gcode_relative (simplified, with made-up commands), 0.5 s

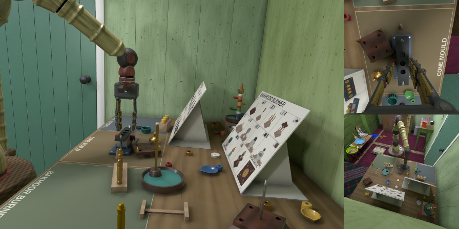R 451 282 94, 0 0 -100, -100 1 0, 45. Base. Camera 658 -678 374, -2 97 -22, 100 3 6

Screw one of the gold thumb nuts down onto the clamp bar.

G91 G1 X84.5 Y-15.9 Z25.2 A0.3 B-0.1 C18.1 S45.5
